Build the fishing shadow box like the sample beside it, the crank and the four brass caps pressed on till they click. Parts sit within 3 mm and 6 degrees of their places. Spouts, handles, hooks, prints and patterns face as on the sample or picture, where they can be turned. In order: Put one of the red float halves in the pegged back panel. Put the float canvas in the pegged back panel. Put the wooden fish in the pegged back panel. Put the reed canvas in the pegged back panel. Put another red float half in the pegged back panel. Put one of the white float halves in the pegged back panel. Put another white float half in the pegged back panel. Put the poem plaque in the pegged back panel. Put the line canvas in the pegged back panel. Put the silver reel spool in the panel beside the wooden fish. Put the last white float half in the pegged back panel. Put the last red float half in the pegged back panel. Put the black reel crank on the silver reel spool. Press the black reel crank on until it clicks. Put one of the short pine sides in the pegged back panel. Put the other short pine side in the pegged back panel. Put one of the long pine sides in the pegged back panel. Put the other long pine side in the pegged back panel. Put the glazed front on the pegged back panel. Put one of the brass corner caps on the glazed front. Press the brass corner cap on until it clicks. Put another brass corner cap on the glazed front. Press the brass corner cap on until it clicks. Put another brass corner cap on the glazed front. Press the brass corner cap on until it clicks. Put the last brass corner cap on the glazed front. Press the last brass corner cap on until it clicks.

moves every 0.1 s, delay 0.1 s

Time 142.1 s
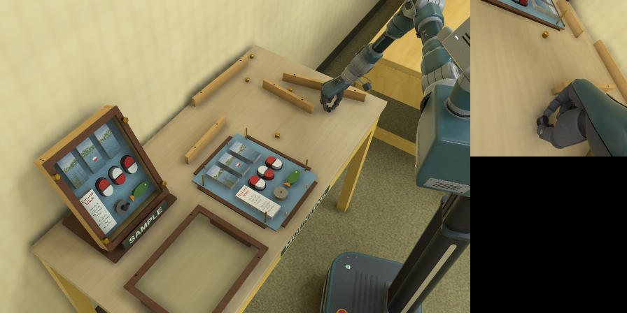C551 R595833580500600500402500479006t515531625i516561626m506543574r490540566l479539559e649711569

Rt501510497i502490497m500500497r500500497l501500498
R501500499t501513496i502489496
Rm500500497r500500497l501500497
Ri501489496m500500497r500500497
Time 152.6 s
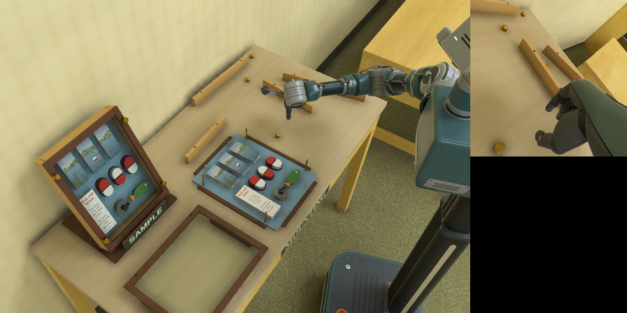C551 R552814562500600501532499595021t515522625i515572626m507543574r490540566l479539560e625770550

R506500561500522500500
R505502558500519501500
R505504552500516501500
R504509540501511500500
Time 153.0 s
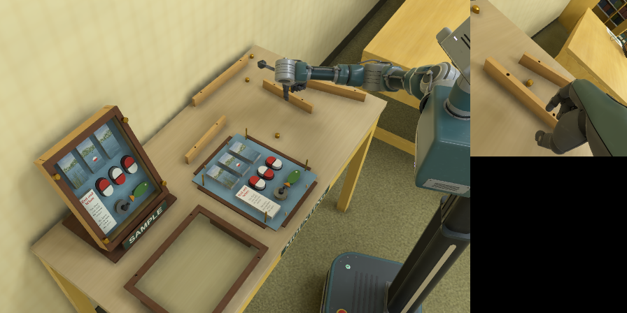C551 R554815587500600500558500582021t515522625i515572626m507543574r490540566l479539560e621767551

R503514526501506500500
R501514513501503500500
R501508504
hold
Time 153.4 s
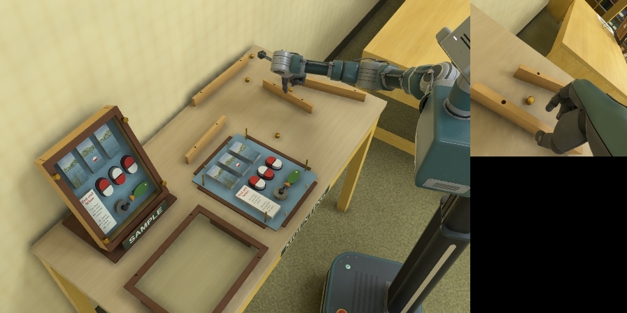C551 R555820597500600500565500576021t515522625i515572626m507543574r490540566l479539560e617766550

hold
hold
R499503499500499500500t500503500i499497500
R498508499t500506500i499495500
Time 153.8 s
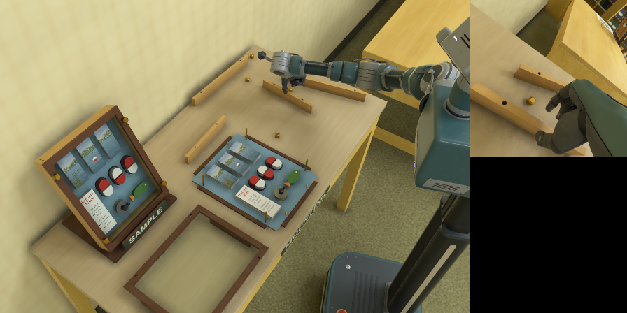C551 R555820597500600500565500576021t515522625i515572626m507543574r490540566l479539560e617767550

R498512498501499500500i500494500
R500513498501499500500t500505500i500494500
R501512499t500505500i500494500
R501508499t500505500i501494500
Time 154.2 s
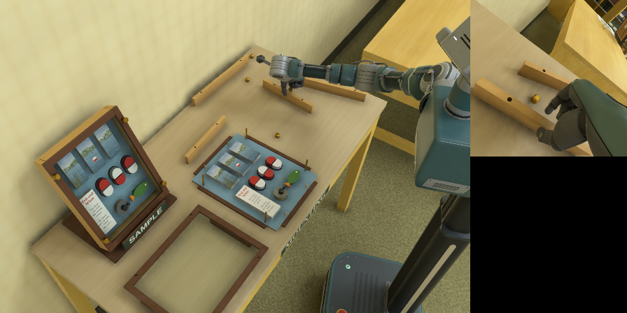C551 R554826597500600501564499577011t515529625i515565626m507543574r490540566l479539560e616768548

R500505499t500505500i501493500
Rt500505500i501494500
R501500499t500503500i501494500
Rt501504498i501495498
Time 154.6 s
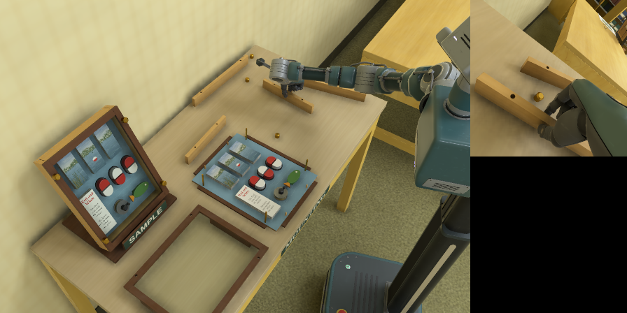C551 R554828597500600501564499577003t515533625i516559626m507543574r490540566l479539560e616768548

Rt501509496i501491496m500500498r500500498l500500498
Rt501515495i502487495m500500497r500500497
Rm500500497r500500497l501500497
Rm500500497r500500497
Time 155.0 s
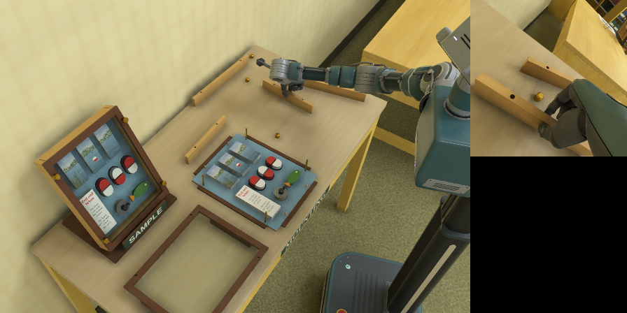C551 R554828597500600501564499577002t515534624i516558626m507543572r490540564l478540558e616768548

Rt501513496i502487495m500500497r500500497l501501498
Rm500500497r500500497l500500498
hold
Rm500500497r500501497l500500498
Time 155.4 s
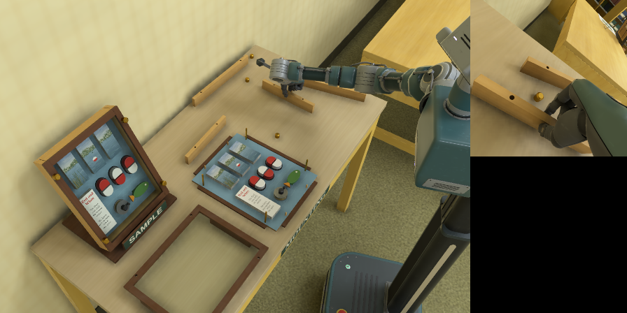C551 R554828597500600501564499577001t515534624i516558626m507543568r490540560l479540555e616768548

hold
Rt502512496m500500497r500501498l500501498
hold
Rm500501498r500501498l500501498
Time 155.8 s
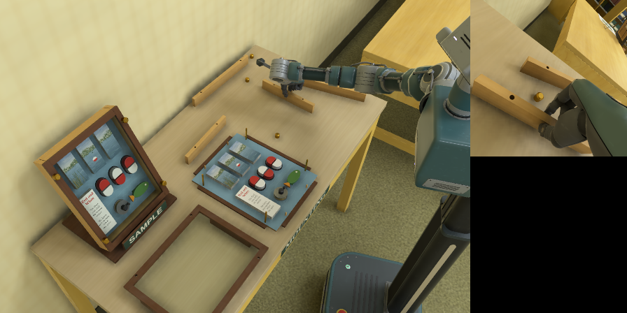C551 R554828597500600501564499577002t515534624i516558625m507544565r490541558l478541553e616768548

hold
R501493498
R501484498t502513496m500501499r500502499e502493506
R501472496500498500500
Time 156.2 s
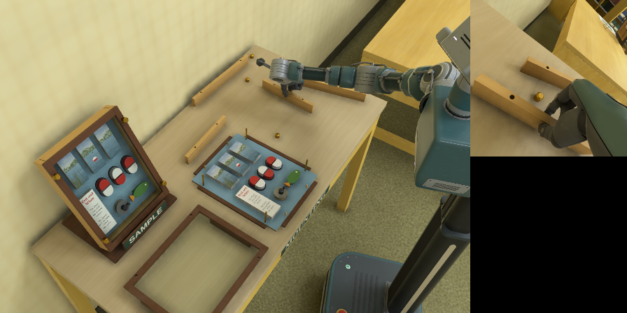C551 R554826597500600501564499577002t515534624i516558625m507545564r490542556l478541551e617768549

R501462491500494500500
R501458477500489500500
R501460461500485500500
R501470446500482500500
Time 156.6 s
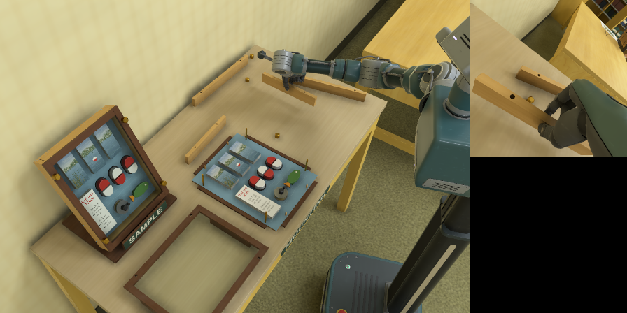C551 R554812591500600501556499583003t515534624i516558625m507545563r490543556l478541551e623765553

R500482438500480500500e516503502
R500493434500478499500e512505499
R500498432500477499500e508505498
R500500432500476500500e504504498
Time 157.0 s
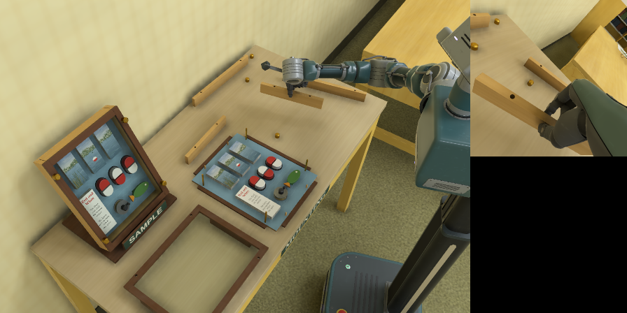C551 R554806567500600502530498595003t515534624i516558625m507545563r490543556l478541551e628767553

R499500432499475500500e500502499
R499500432499474500500e496501498
R499500431500474500500e491503496
R500500431500474500500e488505493
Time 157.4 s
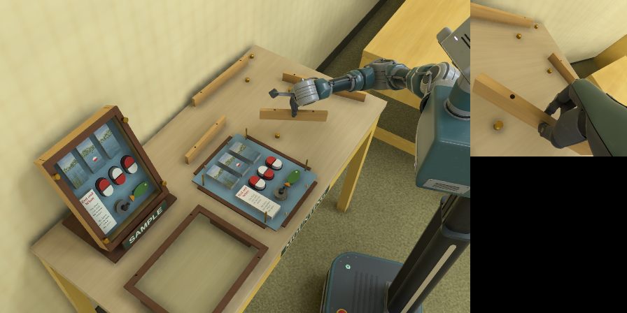C551 R554806541499600502496498600003t515534624i516558625m507545563r490543556l478541551e627768552

R500500432500474500500e484506491
R500499433500474500500e481505490
R500499433500475500500e476504488
R499499433500476500500e471502486
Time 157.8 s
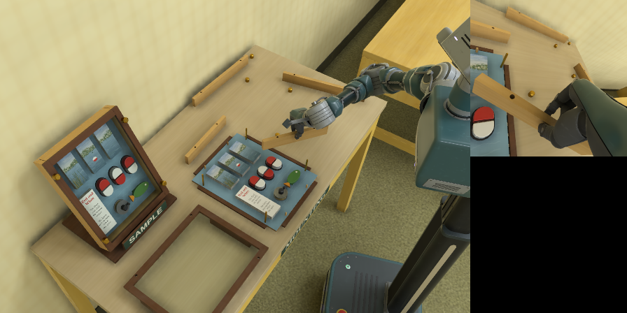C551 R553806514499600502461497592003t515534624i516558625m507545563r490543556l478541551e619770548

R499499433500477500500e466500484
R500502433500478500500e466502479
R500505433499479500500e469508473
R500513440499482500500e477512471
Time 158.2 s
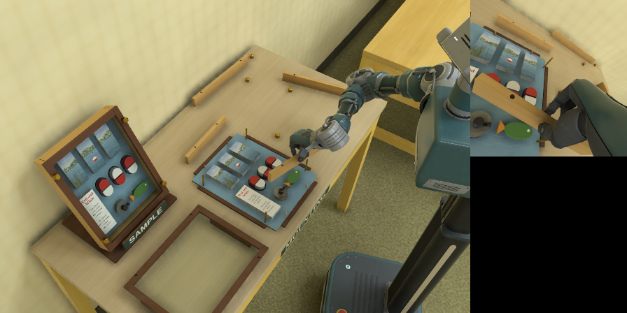C551 R553806487498600502434497575003t515534624i516558625m507545563r490543556l478541551e605772538

R500522451500485500500e487513475
R501528466500490500500e496511483
R501529481500494500500
R501522493
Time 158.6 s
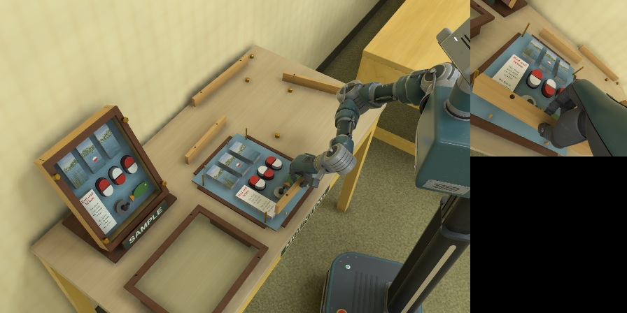C551 R552815470498600502422497562003t515534624i516558625m507545563r490543556l478541551e601776530

hold
hold
R500499499
hold
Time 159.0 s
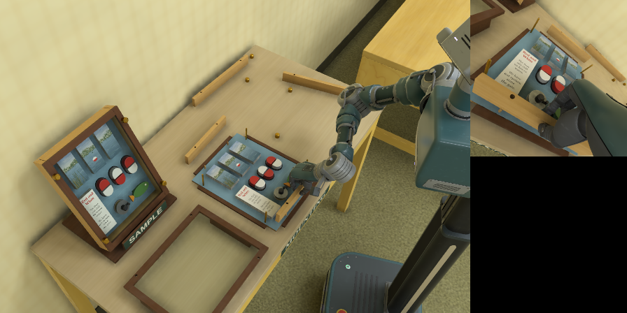C551 R552820469498600502421497561003t515534624i516558625m507545563r490543556l478541551e602777530

R500500499500499500500
R500502499
R501504499500499500500
R501505499500499500500
R501505499500498500500
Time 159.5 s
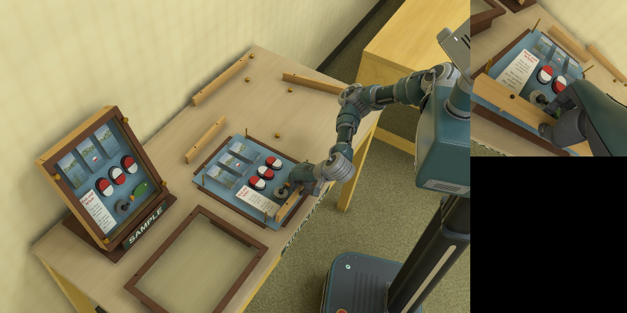C551 R552821469498600501420498560003t515534624i516558625m507545563r490543556l478541551e603777530

R500505499
R500506499
R501506499
R501505499
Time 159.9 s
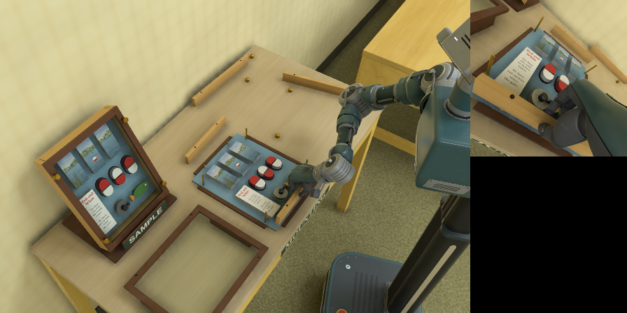C551 R552823469498600501419498559003t515534624i516558625m507545563r490543556l478541551e604778531

R501505499
R500505499
R501506498
R501505498
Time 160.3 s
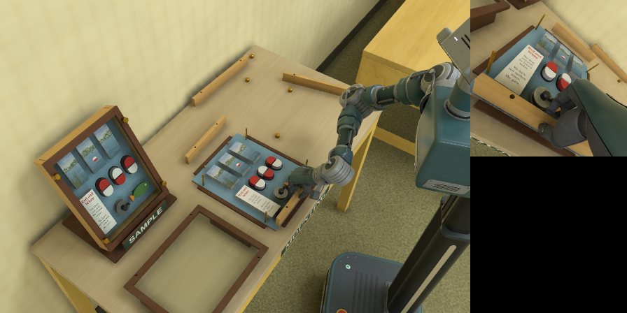C551 R552825469498600501419498559003t515534624i516558625m507545563r490543556l478541551e604778531

hold
R500501499
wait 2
Rt502510497i501491497
R500502499t500503499i500497499
Rt500499500i500501500
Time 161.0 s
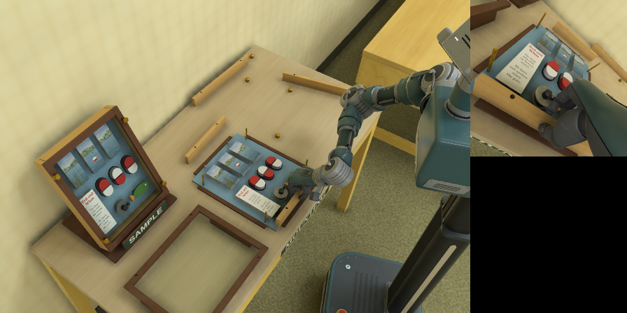C551 R552826469498600501419498559003t515534624i516558625m507545563r490543556l478541551e605779530

R501501499t500499500i500501500
R501499499t500499500i500502500
R501497499t500498500i500502500
R501490499t500495500i499507500m500500502r500499501l500499501e495495502
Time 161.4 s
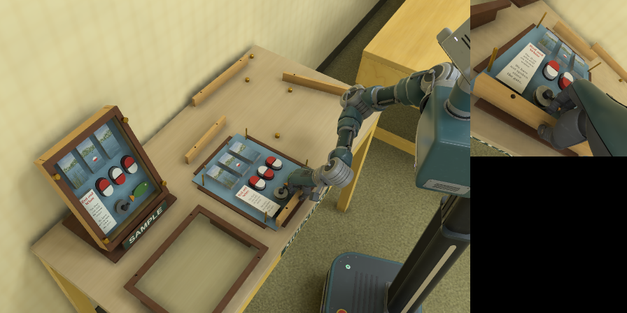C551 R552827469498600501419498559006t515531624i516560625m507545563r490543556l478541551e605779530

R501481499m500501504r500499502l501498503
R500474499t500498500m500499505r500498506l501498505
R501471499i500501500m499498507r500499504
R501473499r500499507
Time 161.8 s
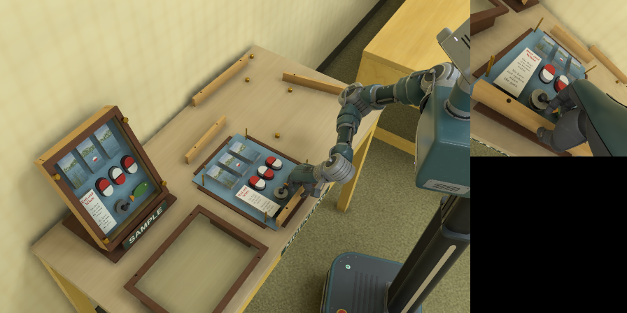C551 R552819469498600501419498559013t515527624i515567626m507545568r490541560l479539555e602776531

R501478499m500499504l500500502
R500487499m500500502r500499503
Rm500500502r500500501l500500502
hold
